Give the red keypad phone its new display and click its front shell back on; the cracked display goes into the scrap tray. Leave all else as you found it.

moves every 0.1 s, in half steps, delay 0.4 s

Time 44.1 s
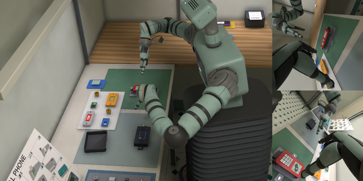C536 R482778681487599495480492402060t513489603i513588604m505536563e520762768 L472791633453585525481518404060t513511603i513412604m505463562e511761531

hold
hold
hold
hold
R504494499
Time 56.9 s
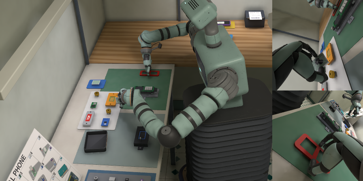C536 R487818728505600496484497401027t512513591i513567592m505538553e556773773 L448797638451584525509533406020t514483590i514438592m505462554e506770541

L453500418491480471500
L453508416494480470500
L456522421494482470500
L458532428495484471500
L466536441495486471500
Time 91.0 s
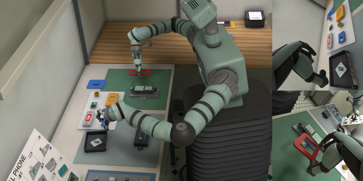C536 R474801704500600500492500400027t513513591i513567591m505537553e531765771 L431789589462593502549522415031t513490591i513431591m505463562e517752524

R511524451
R507536475
R505530491
R504516499
R502506501
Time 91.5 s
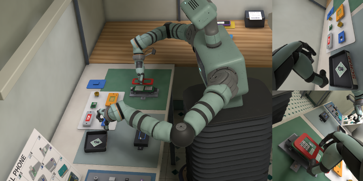C536 R478803684503600500486501401027t513513591i513567591m505537553e521771765 L431789589462593502549522415031t513490591i513431591m505463562e517752524

hold
hold
hold
R502502501500502500500
R502506501
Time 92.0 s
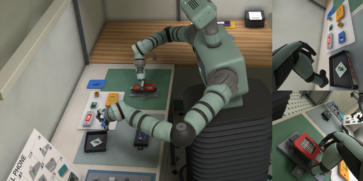C536 R478809682503600500486500401027t513513591i513567591m505537553e521776763 L432789589462593502549522415031t513490591i513431591m505463562e517752524

R502506501
R503504499501500498500
hold
R502498501500500500500
hold
Rt498505499
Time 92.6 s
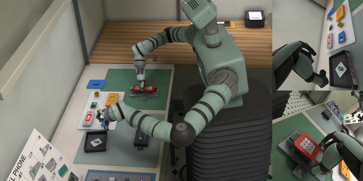C536 R478810682504600500485500401027t513513591i513567591m505537553e521777763 L431789589462593502549522415031t513490591i513431591m505463562e517752524

Rt499504499i501494499
Rt500501500i500498500
Rt501500500i500501500
Rt500499500i500502500
Rt500498500i500503500
Ri500502501
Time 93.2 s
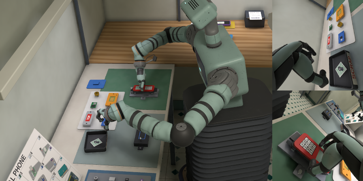C536 R478811682504600500485500401027t513513591i513567591m505537553e521777763 L431789589462593502549522415031t513490591i513431591m505463562e517752524

Rt500498500
Rt500498500i499500500m500499503
Ri500500499m500500505
Rm500500505
Rm500500505
R503494499499500502500m500500505
R503488499501500504500
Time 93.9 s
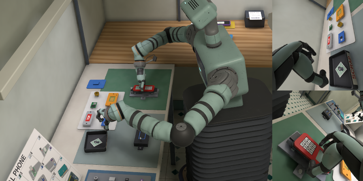C536 R478811682504600500485500401031t513510591i513570592m505537554e521777763 L431789589462593502549522415031t513490591i513431591m505463562e517752524

R504486499501500504500
R505486498501500504500m500500501
R503490497501500504500
hold
R502498501
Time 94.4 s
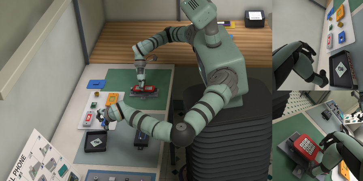C536 R478809682502600500485500401031t513509591i513570591m505537562e521777763 L431789589462593502549522415031t513490591i513431591m505463562e517752524

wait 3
Rt500505499i500495500
hold
Ri500495500
Rt500502500i500499500
Rt500508499i501492498m500500499
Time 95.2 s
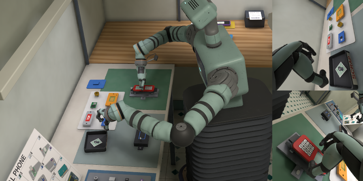C536 R479808682500600500485500401031t513509591i513570591m505537562e521776763 L431789589462593502549522415031t513490591i513431591m505463562e517752524

Rt500500501i500498500m501500500
Rt500503500i500495499m500500499
Rt501512497i502487496m500500498
R502498501t500500499i500499500m499500500
R502500501t500497501i499505502m500500501
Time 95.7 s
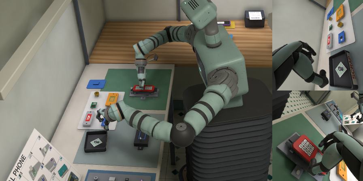C536 R479808682500600500485500401022t513515590i513564591m505537562e521776763 L431789589462593502549522415031t513490591i513431591m505463562e517752524

R503502499
R503502499
R502504501
R502508501
R502510501
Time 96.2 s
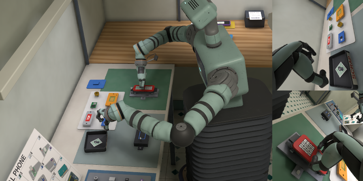C536 R479809682500600500485500401015t513520589i514558590m505537561e522776763 L431789589462593502549522415031t513490591i513431591m505463562e517752524

R502512501
R502518501t501500500
R502522501
R502522501
R502524501
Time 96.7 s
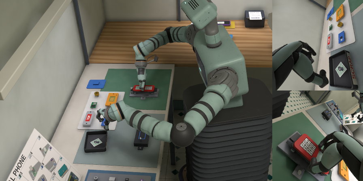C536 R479810682500600500485500401020t513517590i514562591m505537562e522777763 L432789589462593502549522415031t513490591i513431591m505463562e517752524

R502526501t501502501i500498502
Rt501506500i500495500m500500498
Rt501510499i501491499m500500497
Ri501490499
Ri501493500m500500497
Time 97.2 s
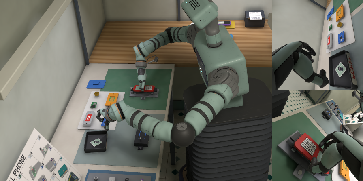C536 R479811682500600500485500401020t513517589i514563589m505537562e522778763 L432789589462593502549522415031t513490591i513431591m505463562e517752524

R501514498t502507501i500498501m500500499e506518494
R501496496t501500503i499505503m500500501
R501484498t499492504i498511504m500500503
R503480499t499488503i498512503m500500504
R506482500t499491501
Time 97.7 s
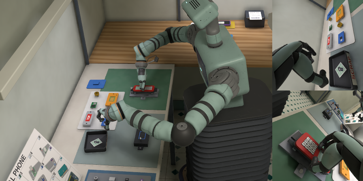C536 R479811682500600501485501401014t512520588i515555588m505537559e522778763 L432789589462593502549522415031t513490591i513431591m505463562e517752524

Rt500495499
R502496501
hold
Rt501500500
hold
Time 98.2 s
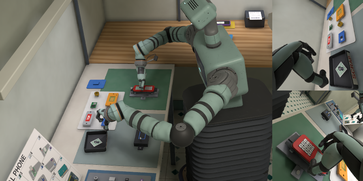C536 R479809682500600500485500401026t512513591i513566592m505537562e521776763 L431789589462593502549522416031t513490591i513431591m505463562e517752524

hold
R503474503t500495503i500506503 Lt501505505i499494506
R505450510t500491509i500511510 Lt500509510i499489512
R511438534501500504500t500487512i500514513 Lt500512513i500490513
R516436557501500509500t501490510e544444539 Lt502509509
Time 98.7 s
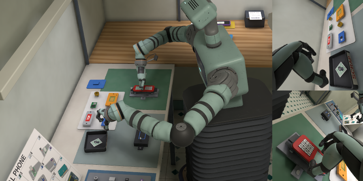C536 R478808682500600500485500401028t513511591i513567592m505537563e521776763 L431789589462593502549522415031t513490591i513431591m505463562e517752524

R520436569501500509500t500494506i500504504e560442540 Lt501505504i501497503
R522438571501500509500e568444537 Lt499502501
R522440571501500509500t499499501e567460526
R520442571503500510500t499499500e565482519
R517450561502500507500
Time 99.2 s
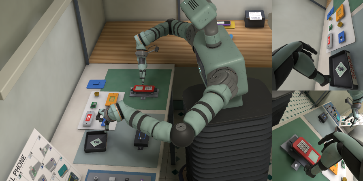C536 R480796689497600501485500401048t514499602i513583604m505537563e526765769 L431789589462593503549522415049t513503604i513418605m505463562e517752524

R513462547502500505500
R510478527
hold
R502498501500500500500
hold
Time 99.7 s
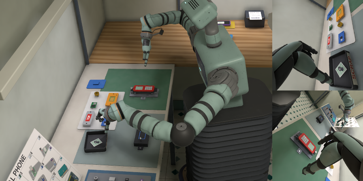C536 R485781707488599501485499401051t513496605i513583606m505537563e544757776 L432789589462593502549522415052t512504605i513417606m505463562e517752524

hold
hold
hold
hold
hold
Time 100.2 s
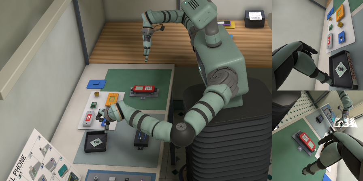C536 R486778711486599502485500401052t512496605i513583606m505537563e547758776 L431789589462593502549522415052t512504605i513417606m505463562e517752524

hold
hold
hold
hold
hold
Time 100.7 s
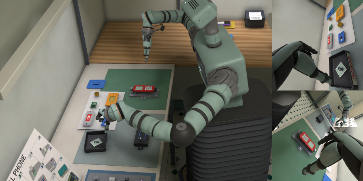C536 R486778711486599502485500401052t512496605i513583606m505537563e547758776 L431789589462593502549522415052t512504605i513417606m505463562e517752524

hold
hold
hold
hold
hold
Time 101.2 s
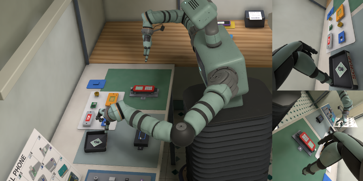C536 R486778711486599502485500401052t512496605i513583606m505537563e547758776 L431789589462593502549522415052t512504605i513417606m505463562e517752524

done
